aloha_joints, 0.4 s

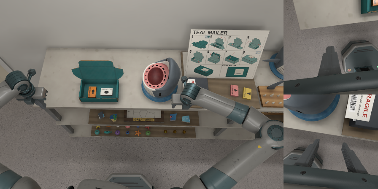R joints 114 58 -114 121 90 -75 61, 552 -314 108, 17 1 -98, 0 -100 -1, 64. L joints 98 65 -86 112 98 -100 48, 528 392 161, 0 -1 -100, 1 -100 1, 0. Torso joints 611. Base. Camera 96 -105 1230, 42 0 -91, 0 -100 0
[1.719, 1.139, -1.492, 1.954, 1.709, -1.737, 0.843, 0.00, 1.986, 1.010, -1.995, 2.108, 1.571, -1.310, 1.070, 0.50, 0.611, 0.000, 0.000, 0.000]

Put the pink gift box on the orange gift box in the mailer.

[1.718, 1.138, -1.493, 1.953, 1.708, -1.737, 0.844, 0.00, 2.006, 1.193, -2.041, 1.898, 1.577, -1.328, 0.738, 0.48, 0.611, 0.000, 0.000, 0.000]
